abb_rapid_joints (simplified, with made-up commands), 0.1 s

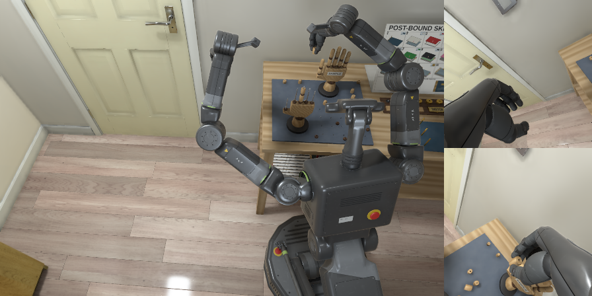R joints 154 7 -82 56 -90 97 -135, 609 -12 1097, 0 0 -100, 100 7 0, 9, tips 14 35 124, 21 60 127, 5 60 127, -13 69 122, -27 71 109. L joints 149 48 -70 71 83 -109 21, 567 353 1100, 0 0 -100, -100 0 0, 29, tips 15 -25 124, 21 -69 125, 4 -69 125, -12 -70 122, -28 -72 109. Torso joints 64. Base. Camera -347 490 1917, 56 -6 -83, -16 -99 -4
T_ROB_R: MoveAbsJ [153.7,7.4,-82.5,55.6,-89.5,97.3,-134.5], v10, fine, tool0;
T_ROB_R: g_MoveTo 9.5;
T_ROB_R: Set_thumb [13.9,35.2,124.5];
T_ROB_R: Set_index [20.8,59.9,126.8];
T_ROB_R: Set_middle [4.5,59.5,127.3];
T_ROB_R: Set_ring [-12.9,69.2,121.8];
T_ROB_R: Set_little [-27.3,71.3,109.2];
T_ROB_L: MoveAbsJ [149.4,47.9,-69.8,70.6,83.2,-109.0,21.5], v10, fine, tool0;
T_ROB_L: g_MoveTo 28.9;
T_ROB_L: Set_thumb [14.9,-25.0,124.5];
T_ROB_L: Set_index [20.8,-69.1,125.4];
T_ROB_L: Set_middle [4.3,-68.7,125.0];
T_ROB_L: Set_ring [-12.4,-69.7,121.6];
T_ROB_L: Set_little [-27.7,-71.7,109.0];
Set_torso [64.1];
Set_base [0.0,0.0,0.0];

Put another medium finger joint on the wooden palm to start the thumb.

T_ROB_R: MoveAbsJ [154.7,1.9,-82.6,56.0,-89.2,98.0,-127.0], v300, fine, tool0;
T_ROB_R: g_MoveTo 0.0;
T_ROB_R: Set_thumb [13.7,43.7,121.9];
T_ROB_R: Set_index [20.3,55.8,125.7];
T_ROB_R: Set_middle [4.5,53.5,125.9];
T_ROB_R: Set_little [-27.0,71.6,109.1];
T_ROB_L: MoveAbsJ [149.7,47.8,-69.7,70.4,83.1,-109.3,21.4], v20, fine, tool0;
T_ROB_L: Set_thumb [15.0,-25.0,124.5];
T_ROB_L: Set_ring [-12.4,-69.7,121.7];
T_ROB_L: Set_little [-27.6,-71.5,109.0];
Set_base [0.1,0.2,0.0];
